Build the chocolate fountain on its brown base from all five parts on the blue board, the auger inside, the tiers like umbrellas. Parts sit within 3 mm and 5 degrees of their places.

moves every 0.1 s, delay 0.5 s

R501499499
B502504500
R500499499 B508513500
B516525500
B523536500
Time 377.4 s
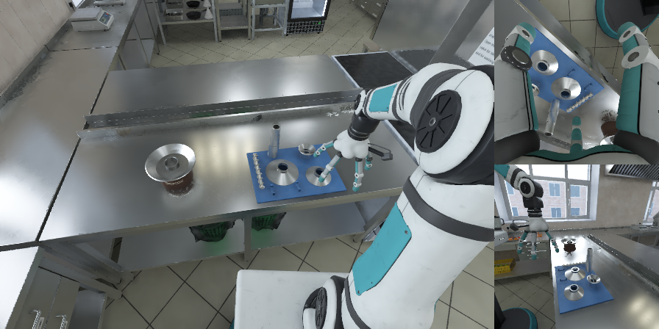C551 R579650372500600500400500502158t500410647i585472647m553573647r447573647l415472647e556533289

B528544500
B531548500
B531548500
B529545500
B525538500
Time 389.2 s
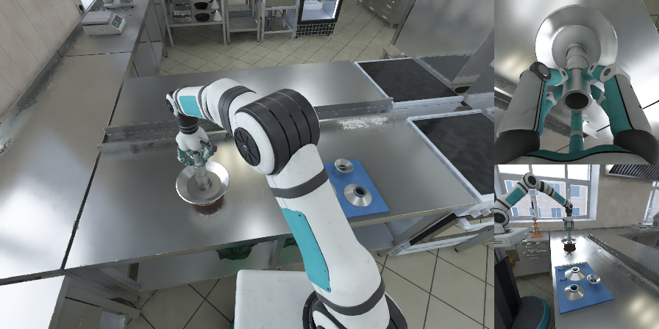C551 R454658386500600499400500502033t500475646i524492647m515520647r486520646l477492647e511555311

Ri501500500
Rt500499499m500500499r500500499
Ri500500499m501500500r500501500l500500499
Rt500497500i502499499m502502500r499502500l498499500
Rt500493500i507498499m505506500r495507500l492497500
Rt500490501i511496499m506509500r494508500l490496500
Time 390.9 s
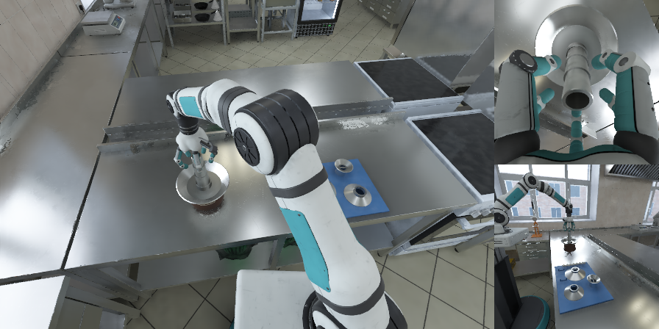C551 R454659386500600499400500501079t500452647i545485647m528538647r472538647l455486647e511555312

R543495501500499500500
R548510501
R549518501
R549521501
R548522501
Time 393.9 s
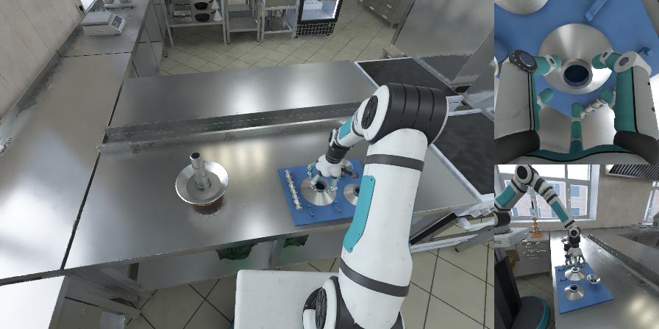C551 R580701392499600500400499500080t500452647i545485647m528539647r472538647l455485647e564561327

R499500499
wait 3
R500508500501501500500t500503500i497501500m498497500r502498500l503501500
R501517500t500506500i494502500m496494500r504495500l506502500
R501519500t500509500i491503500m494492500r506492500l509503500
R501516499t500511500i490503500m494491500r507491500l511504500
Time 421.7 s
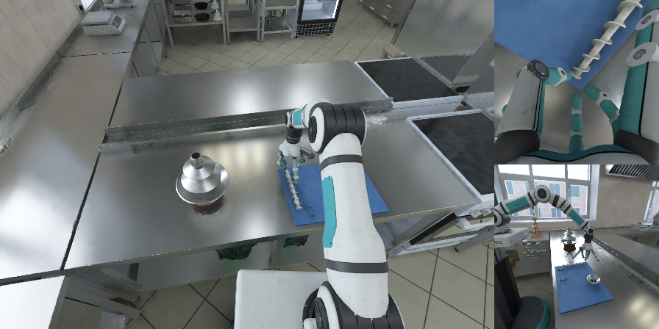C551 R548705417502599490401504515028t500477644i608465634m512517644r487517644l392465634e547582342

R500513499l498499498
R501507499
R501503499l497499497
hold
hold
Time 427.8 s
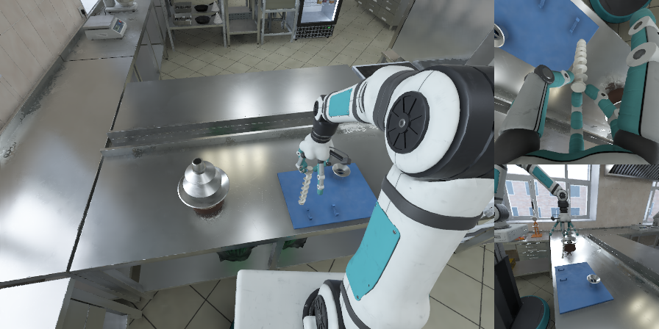C551 R554656375500600500401500515023t500480646i598468641m512517646r490515645l403468641e550534292

hold
R491494500500499500500t500505498m498494498r501499499
R479488501501498500500t500508496i498501501m496492496r503496497l501500501
R467481503501497500500t500510496i496502502m495490495r503495497l504501502
R458477504501496501500t500510495i495502503m494490494r503495497l505502503
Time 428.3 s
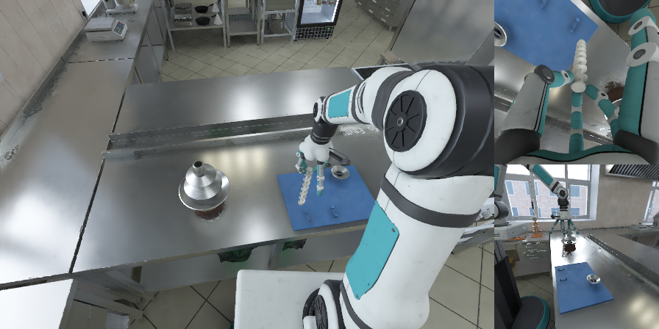C551 R554657375500600500401500515023t500480646i598468641m512517646r490515645l403468641e550534293

R453475505501495501500i495502503
R452475504501495501500t500506497i495501502m496492496r501499499l505502502
R453475505501495501500t500507497m496491496r502498499
R453475505502495501500t500508496i498501501m495490495
R453475504502495501500t500510495r503496498
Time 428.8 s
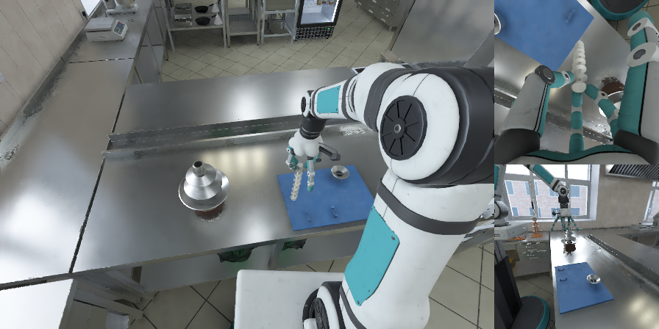C551 R546652376500600501401500513022t500481646i596469642m512517647r491513644l404469642e547534290

R453475504501495501500
R453475505501496502500r503497498
R453475505501496502500t500509495m494489494
R454474504501495501500t500508496m495490495r502498499
R454474504501495501500t500506497i499500500m496492496r501499500
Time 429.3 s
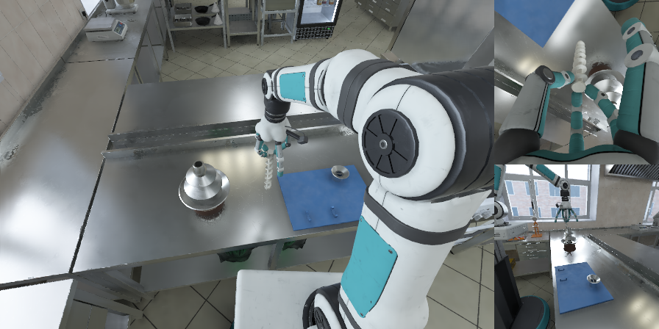C551 R516638380499600504400499502022t500481646i590471645m512517647r491513645l411471645e542533287

R453475505501495501500
R453475505501495501500t500507496m495491495r502498498
R453475505502495502500t500508496m495490495
R454475504502495502500t500509496r503497498
R458478503501496501500t500509495m494489494r503497498
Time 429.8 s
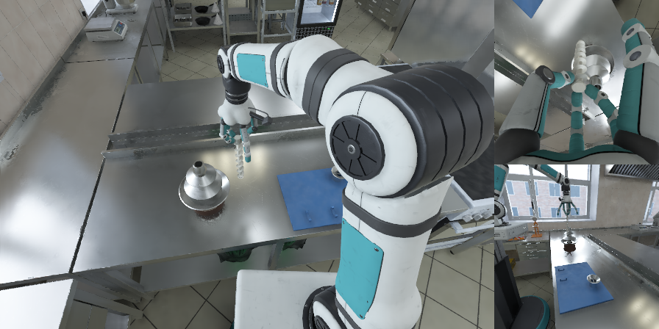C551 R489624383498600506400498493022t500481646i589471645m512517647r491514645l411471645e535535290

R465484503501497501500
R477497502501497501500
R489507500t500506498m496491496r501500500l500500501
R497507499
Rt500506497
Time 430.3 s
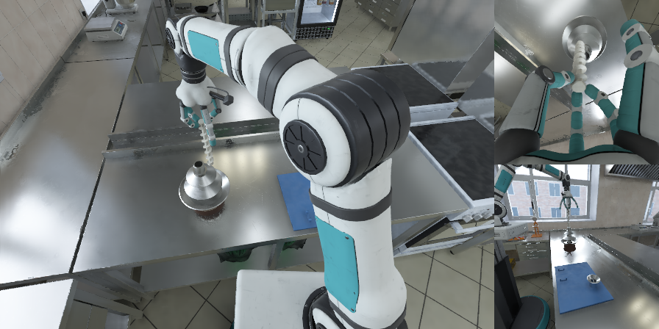C551 R465612385496600508401497485022t500481646i588471645m512517647r491514644l411471645e525539296

Rl501500500
hold
R502500499
R503503499501500501500
R503505499t500507497m495491495r502498499
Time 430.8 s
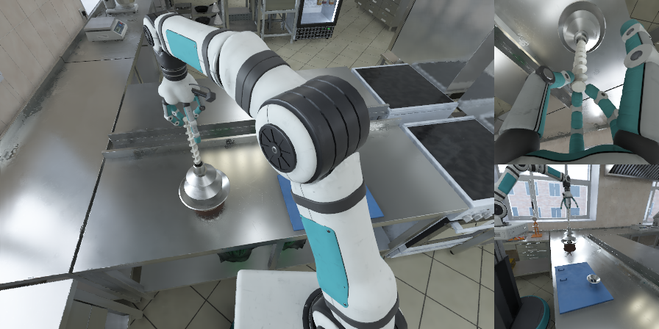C551 R453611387495600508402497481022t500481647i588471645m512517647r491514645l410471645e519544300

R503505499501500501500
R502506499t500508496
R501506498m495490495
R501506498
hold
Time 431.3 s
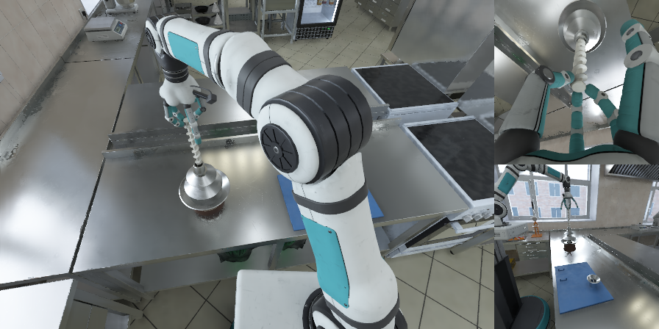C551 R454612387494599509402496481022t500481646i588471645m513517647r491514645l411471645e519543300

hold
hold
hold
R501508499
R501518499
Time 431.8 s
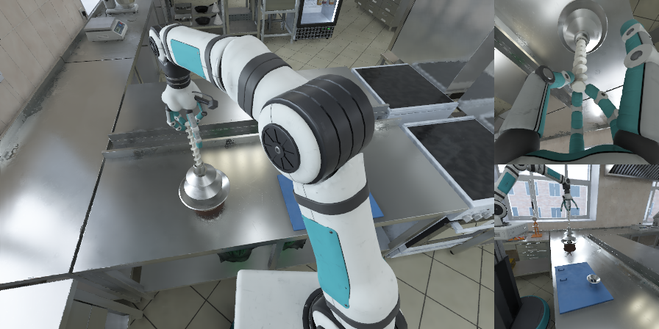C551 R454616387494599510402496481022t500481646i588471645m512517647r491514645l411471645e520543300

R501523499
R501525498500500501500
R501532498
R502539499
R502544499
R501545498t500509496m494489494
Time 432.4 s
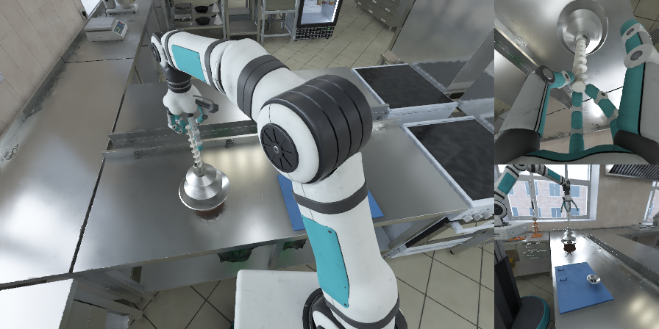C551 R454620387494599510402495481022t500481646i588471645m512517647r491514645l411471645e519543300

R501543498t500509495m493489493r502497498
R501537498
R502526498
R502516499r503498498
R502511499
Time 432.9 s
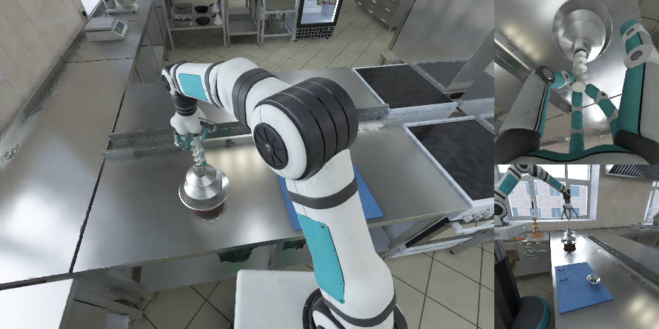C551 R454637387493599509402495481022t500481646i588471645m512517647r491514645l411471645e517546303

R501510499
R501506499
hold
hold
Rt501506498m497492497r500501501
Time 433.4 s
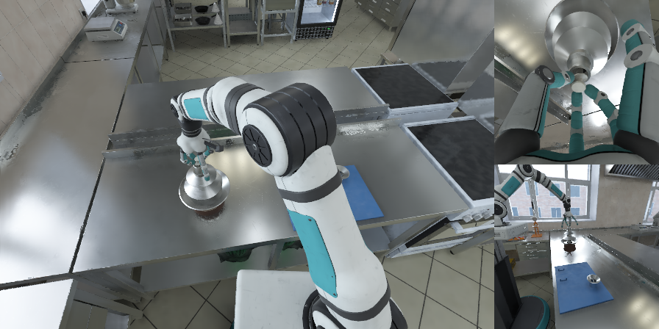C551 R454658387493599509402495481021t500481646i588471645m512516646r491513645l411471645e514550308

Rt500489504m508508504r489516507l501500501
Rt500461508i498501501m522529507r476533509l502501501
R501500498t500439502i497501501m535548503r466546503l503501501
Rt500445497m538553499r470540498
Rt500469494r478529494
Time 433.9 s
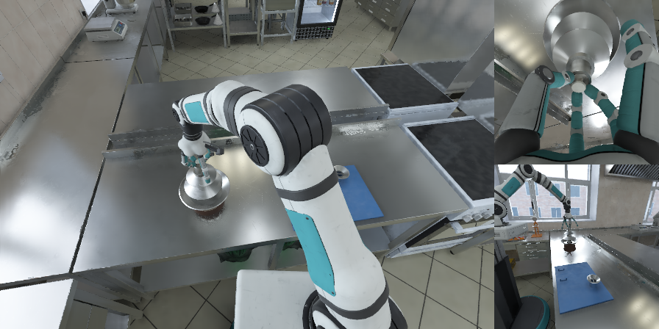C551 R454661387493599510402495481021t500481646i588471645m512516646r491513645l411471645e513551309

Rt500485495r487517494
Rt500494498
Rt500497499
Rt500498499
R504500500t500507500i496501501m499498500r501498500l503501501
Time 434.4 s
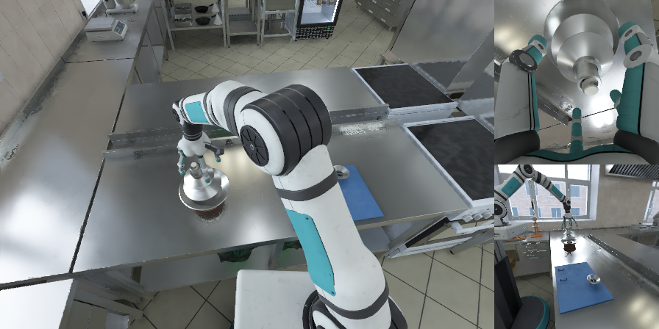C551 R454662387493599509402495481139t500419650i586472646m545563651r457560651l414472646e513551309

R513503502t500511500i493502501m497495500r504495501l506502501
R526506504t500512500i490503500m495493500r505492500l509503500
R540510506499500499500t500509500i490503500m494492500r506491500l510503500
R549513508t500506499i490503499m494492499r506491499l510503499
R552514509t500505500i490503500m494492500r506492500l510503500
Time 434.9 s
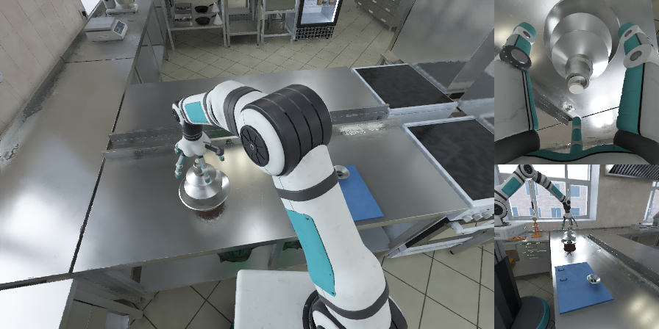C551 R454662387493599510402495481158t500410647i586472646m553573647r448572646l414472646e513551308

R552514509499500499500t500504500i490503500m494492500r506492500l510503500
R552514509t500505500i490504500m494491500r506491500l510503500
R552515508t500506500i489504500m493491500r507491500l511504500
R553515508500500499500t500507500i490504500m493491500r507491500l511504500
R553514509499500499500t500508500i495501500m497497500r503496500l504502500
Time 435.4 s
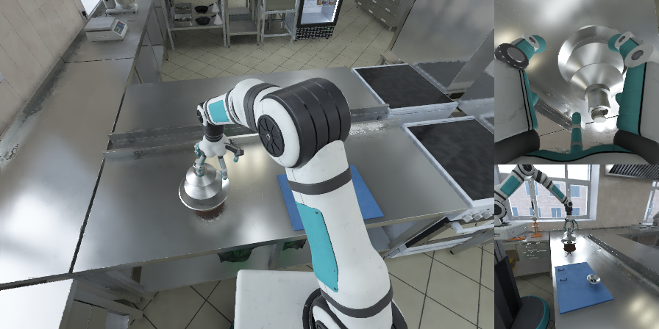C551 R473667391494599508402495481133t500426647i571477647m544561647r456560647l429477647e519550310

R552514509499500499500t500508500i496501500m497496500r503496500l504501500
R552515509t500508500m498497500l503501500
R552515509499500499500t500499500i494502500m497495500r503495500l506502500
R552514509t500499500i499500500m500499500r500499500l501500500
R552515509500500498500t500503500m500499500l501500500
